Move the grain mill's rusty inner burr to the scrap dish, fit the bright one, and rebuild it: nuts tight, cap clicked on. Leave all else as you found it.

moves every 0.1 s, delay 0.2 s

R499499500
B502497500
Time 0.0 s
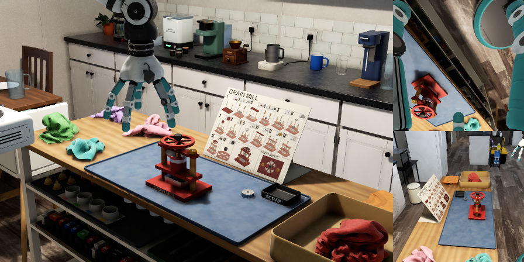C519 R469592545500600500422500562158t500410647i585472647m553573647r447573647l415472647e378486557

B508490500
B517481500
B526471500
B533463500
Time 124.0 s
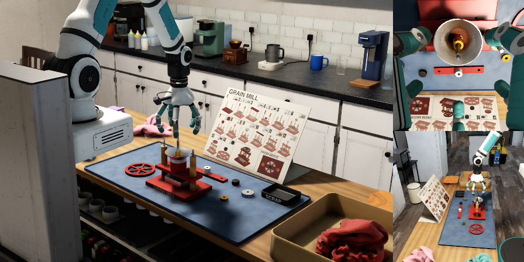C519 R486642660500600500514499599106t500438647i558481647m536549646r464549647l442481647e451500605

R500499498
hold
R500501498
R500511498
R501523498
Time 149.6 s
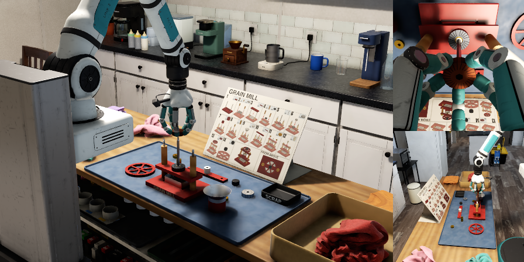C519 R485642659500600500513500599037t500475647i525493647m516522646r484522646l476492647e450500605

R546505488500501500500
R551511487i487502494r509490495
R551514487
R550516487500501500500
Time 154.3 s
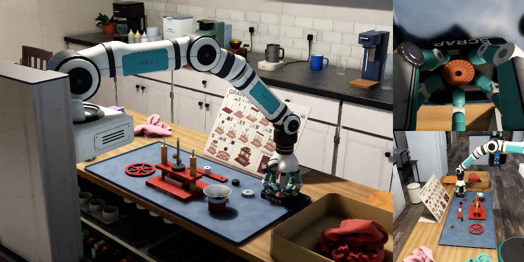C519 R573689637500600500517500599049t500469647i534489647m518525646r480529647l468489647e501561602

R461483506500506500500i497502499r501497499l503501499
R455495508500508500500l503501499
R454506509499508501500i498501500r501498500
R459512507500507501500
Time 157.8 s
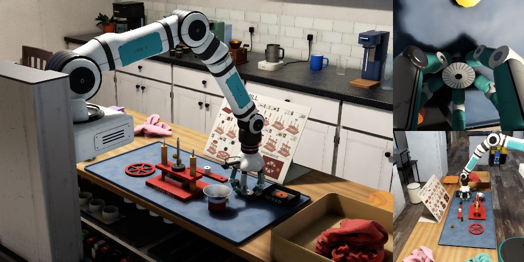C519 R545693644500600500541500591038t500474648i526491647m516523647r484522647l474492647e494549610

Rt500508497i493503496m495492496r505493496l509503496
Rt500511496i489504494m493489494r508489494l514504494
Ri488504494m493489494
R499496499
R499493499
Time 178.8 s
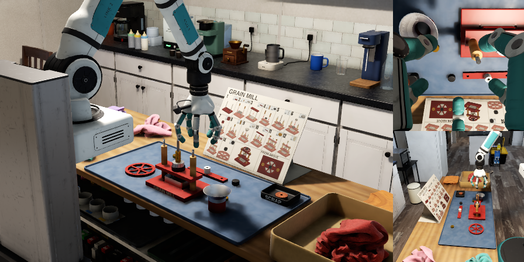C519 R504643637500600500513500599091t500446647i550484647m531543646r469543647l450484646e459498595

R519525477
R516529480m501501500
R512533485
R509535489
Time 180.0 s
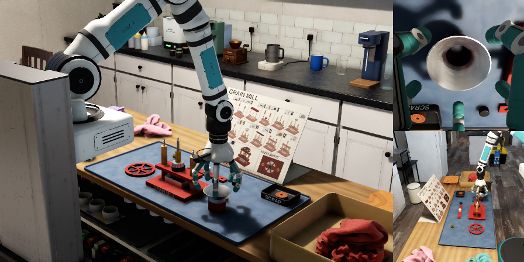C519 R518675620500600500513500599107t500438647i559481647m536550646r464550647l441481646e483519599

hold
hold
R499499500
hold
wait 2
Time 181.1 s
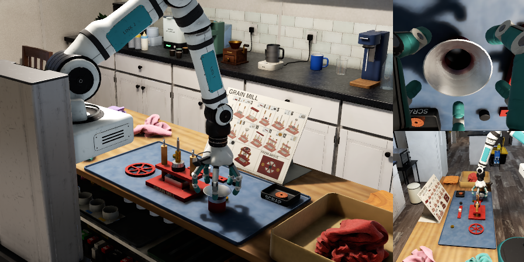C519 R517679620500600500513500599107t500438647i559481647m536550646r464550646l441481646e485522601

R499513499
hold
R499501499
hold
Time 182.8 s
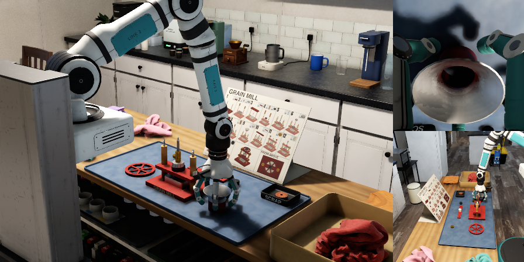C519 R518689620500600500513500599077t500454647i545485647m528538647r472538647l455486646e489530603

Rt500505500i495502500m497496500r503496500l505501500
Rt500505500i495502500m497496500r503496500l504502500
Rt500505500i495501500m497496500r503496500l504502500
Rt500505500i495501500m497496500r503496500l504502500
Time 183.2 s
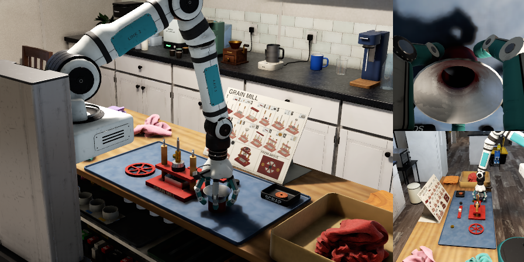C519 R518689620500600500513500599067t500460647i539487647m525534647r475534647l460487646e489530603

Rt500505500i495501500m497496500r503496500l504501500
Rt500501500i495502500m497496500r503496500l504501500
Ri495502500m497496500r500500499l504501500
Rt500502500i499501500m499499500r501499500l501500500
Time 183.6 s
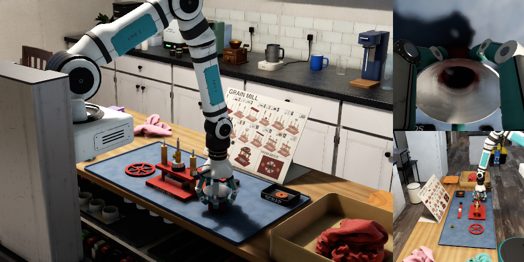C519 R518689620500600500513500599056t500465647i534489647m521529647r478530647l465489646e489530603

Rt500506498i495502497m497496498r504495498l504501498
Rt500509496i490503495m494492496r507490496l509503496
Rt500511496i487504495m492489495r509488495l513504496
R500498499l512504496
R500495499
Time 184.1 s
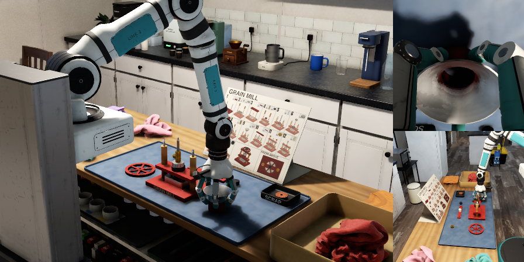C519 R518689620500600500513500599053t500467646i532490646m520528646r479529647l467489646e489530603

R500491499
R499488499
R499486500
R500484500
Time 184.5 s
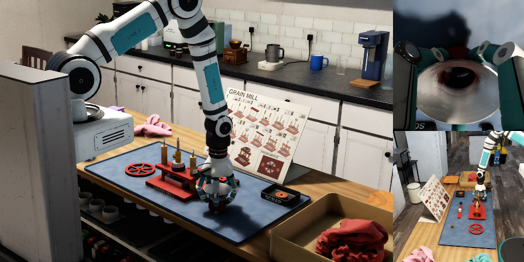C519 R518687620500600500513500599053t500467647i531490646m520528646r479529647l467490646e489529602

R500486499
hold
hold
hold
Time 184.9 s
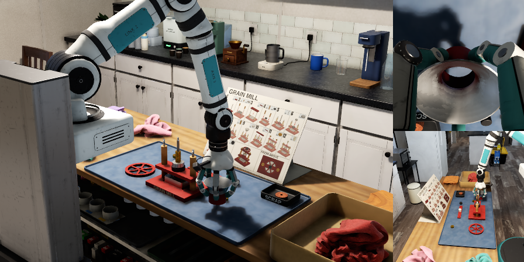C519 R518681620500600500513500599053t500467647i531490646m520528646r479529647l467490646e486524601

hold
R499486500
R499471501
R497456503
R494449504
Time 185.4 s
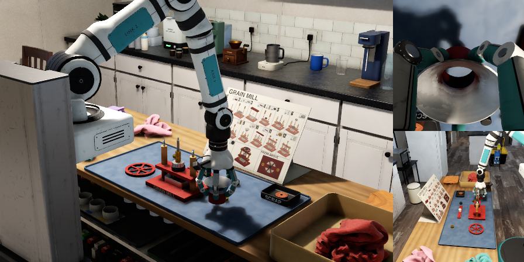C519 R518680620500600500513500599053t500467647i531490646m520528646r479529647l467490646e485522600

R490447509
R486449515
R480455522
R474463529
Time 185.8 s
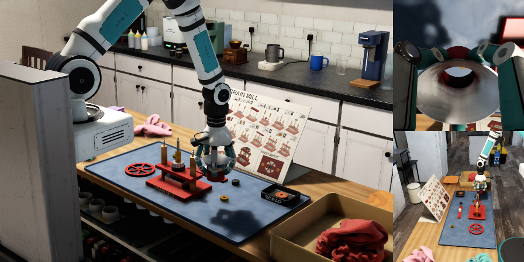C519 R516659623500600500513500599053t500467647i531490646m520528646r479529647l467490646e473508596

R468471534
R466476537
R465480537
R465483538
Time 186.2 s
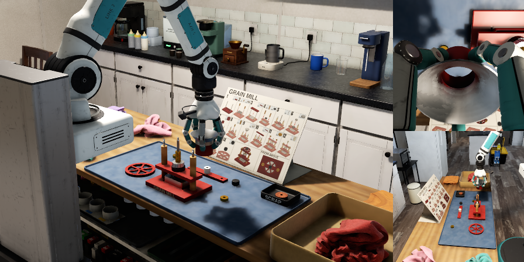C519 R505643635501600500513500599053t500467647i531490646m520528646r479529647l467490646e459499595

R466490538
R468499535
R479514523
R490526510
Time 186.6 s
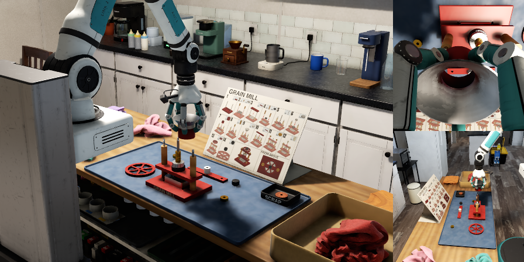C519 R489637654501600499513501599053t500467647i531490646m520528646r479529647l467490646e449497601

R498532501
R500532499
R500530498
R500525498
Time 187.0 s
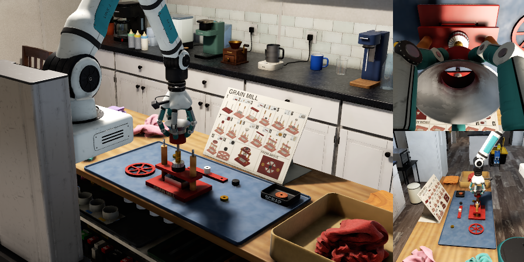C519 R485648659500600499513501599053t500467647i531490646m520528646r479529647l467490646e453503610

R500514498
R500504498
hold
hold
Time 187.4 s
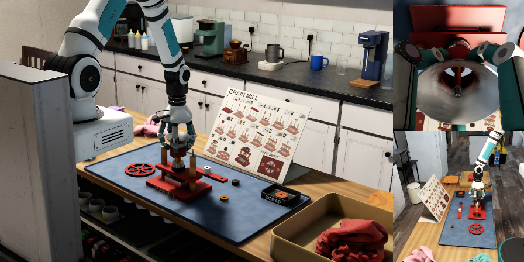C519 R485657659500600500513500599053t500467647i531490646m520528646r479529647l467490646e455507613

hold
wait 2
R501499498t500509497i489504496m492489495r507488495l511505496
hold
hold
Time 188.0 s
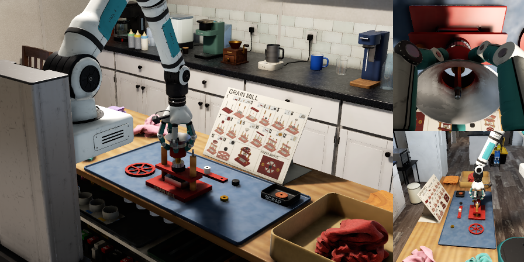C519 R484657659500600500513500599053t500467647i531490646m520528646r479529647l467490646e455507613

hold
R500509499
R500520499
R500523499
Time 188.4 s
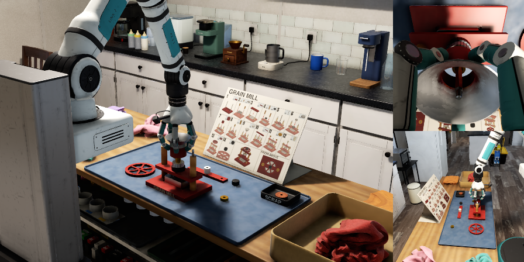C519 R485658659500600500513500599053t500467647i531490646m520528646r479529646l467490646e456508614

R501519499
R500513498
R500509498
hold
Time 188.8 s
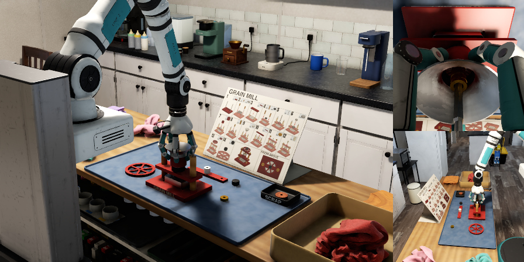C519 R485667659500600500513500599053t500467647i531490646m520528646r479529646l467490646e459514619

hold
hold
hold
R500502499
R500505499
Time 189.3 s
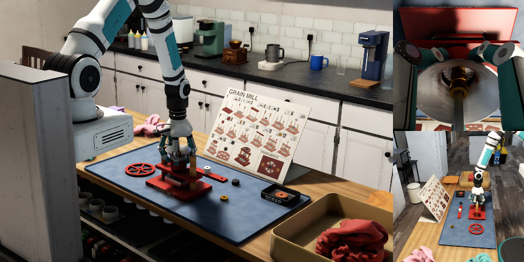C519 R485669659500600500513500599053t500467647i531490646m520528646r479529646l467490646e459515619

R500505498
R500504498t500507498i491503497m494492497r506491497l509503497
Rt500502499i497501499m498497499r502497499l503501499
Rt500499500i501500500m500501500r500501500l499500500
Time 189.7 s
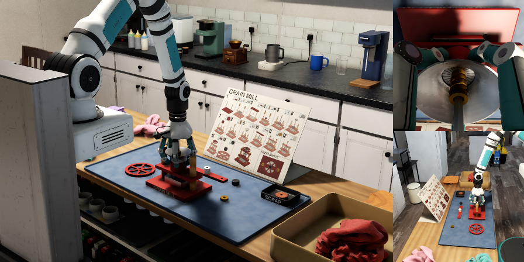C519 R485671659500600500513500599053t500467647i532490646m520528646r479529646l467490646e460517621

hold
Rt500499500i501500500m500501500r499500500l499500500
Rm501501500r499500500
Rt500497500i503499500m502502500r498502500l497499500
Rt500493500i506498500m504505500r496506500l494498500
Rt500490500i509497500m505507500r495508500l491497500
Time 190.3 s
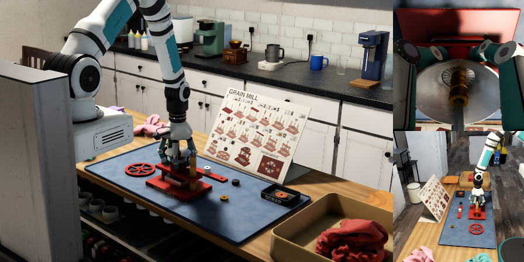C519 R485671659500600500513500599057t500464647i534489647m521530647r477530647l465489646e460517621

Rt500489500i511496500m506509500r494509500l490496500
Rt500490500i511496500m507509500r494509500l489496500
Rt500490500i511496500m507509500r493509500l489496500
Rt500489500i511496500m507509500r493509500l489496500
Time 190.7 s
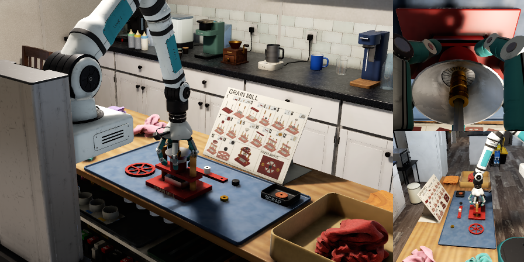C519 R485671659500600500513500599082t500451647i545485647m528539647r471540647l453485647e460517621

Ri508497500
Rr498503500l496499500
Rl499500500
R500498499
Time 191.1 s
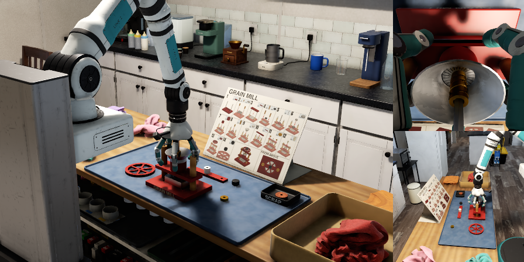C519 R485671659500600500513500599103t500440647i556481647m535548647r464549647l443481647e460517621

R500490499i501500500
R500479499
R500466498
R500458498
R501455498
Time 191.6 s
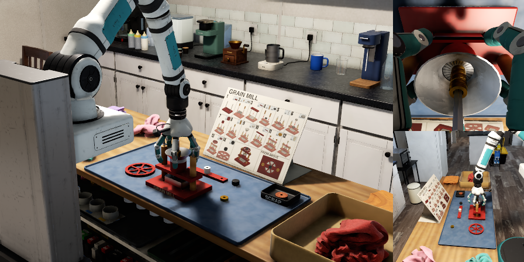C519 R485665659500600500513500599104t500440647i557481647m535548647r465549647l443482647e457511616

R500458498
R500466499
R500475500
R501486499
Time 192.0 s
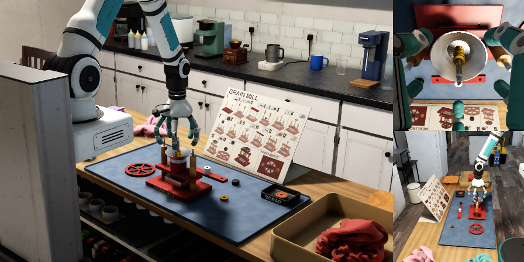C519 R485647658500600500513500599104t500440647i557481647m535548647r465549647l443482647e451501607

hold
hold
hold
Ri501500500
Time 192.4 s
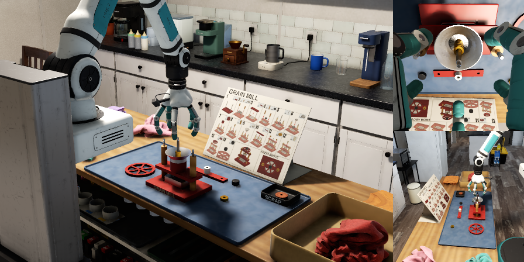C519 R485642659500600500513500599104t500440647i557481647m535548647r465549647l443482647e450500605

Rt500495501i509497501m503504501r498504501l492497501
Rt500485502i524492499m509512502r492511502l476492499
Rt500480502i544486490m514519501r486519501l456486490
Rt500478499i539487487m514520499r486519499l460487487
Rt500484497i527491486r491513497l472491486
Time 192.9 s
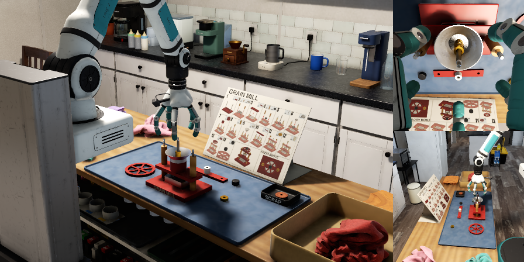C519 R485642659500600500513500599124t500430649i573476647m541556649r459556649l427476647e450500605

Ri513496491m504506498r496506498l487496491
Rt500497499i509497493l492497493
hold
Rt500505500m499499500r501499500
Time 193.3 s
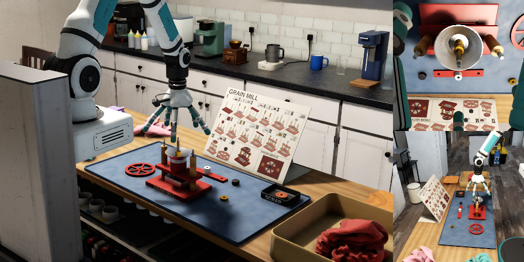C519 R485642659500600500513500599158t500411647i608465633m552572647r448572647l392465633e450500605

R500496499t500508500i501500499m497496500r503496500
R500493499500501500500t500510500m495493500r505493500
R502490500500502500500t500510500m495492500r506492500
R504489502500502500500t500508500m494492500r506492500
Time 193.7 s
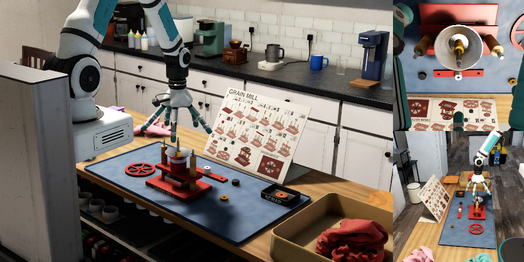C519 R485642659500600500513500599154t500417647i611464631m550569647r450570647l388463629e450499605

R507489506500502500500t500506500m494492500r506492500
R510491510501503500500t500504500m494492500r506491500
R513495512500504500500t500505500m494491500r506491500
R514499513500504500500t500506500m494491500r506491500
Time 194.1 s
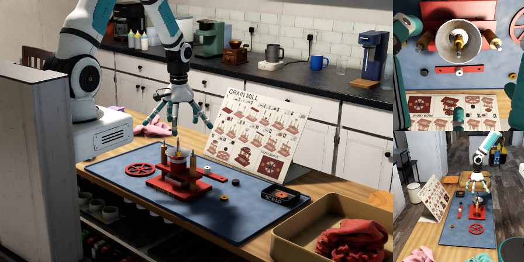C519 R487637661500600500516500599130t500427647i611464631m543559647r457559647l388463629e450499604

R514501514500505500500t500507500m494491500r506491500
R514503514501505500500t500507500m494491500r507491500
R514504513501505500500t500508500m493491500r507491500
R514505513500505500500t500508500m493491500r507491500
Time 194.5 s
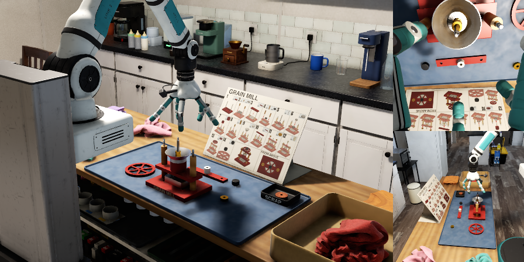C519 R493637667500600500523500597107t500435647i611464631m535548647r465548647l388463629e453503608

R514506513500506500500t500508500m493491500r507491500
R513508513500506500500t500508500m493491500r507491500
R512509512500506500500t500509500m493491500r507490500
R512510511501506499500t500510500m496495500r503495500
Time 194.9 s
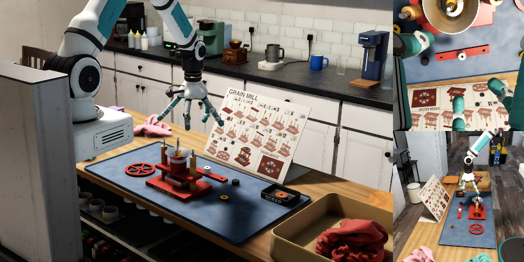C519 R499640674500600500531500595082t500445647i611464631m527537647r473537647l388463629e457508613

R511512510501506499500t500511500m496495500r503495500
R510514509501506500500t500511500m497496500
R509515508500506500500t500506500
R509516508500506500500t500506500
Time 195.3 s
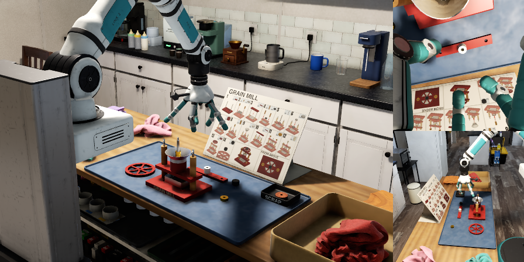C519 R503644678500600500538500592064t500456647i611464631m522531647r478530647l388463629e460513616

R507517507501506500500t500503499m498498499r502497499
R506518506501506500500t500506498i499500500m497495498r504495498l503501503
R506518504500506499500t500502500i503499497m501500500r500500499l499500500
R505518503500506499500m501501500r499501500
